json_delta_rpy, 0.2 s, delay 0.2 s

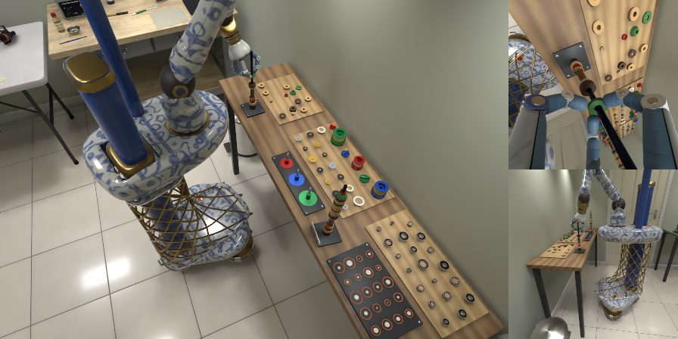R 404 69 965, 18 -39 -90, 39 -81 43, 27, tips 0 -18 131, 21 12 134, -21 12 134. Base. Camera -251 -774 1760, 37 46 -81, 77 -63 -1

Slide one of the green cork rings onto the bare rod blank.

{"arm": {"position": {"x": -0.2, "y": 0.1, "z": -9.7}, "grip": 0.09}}
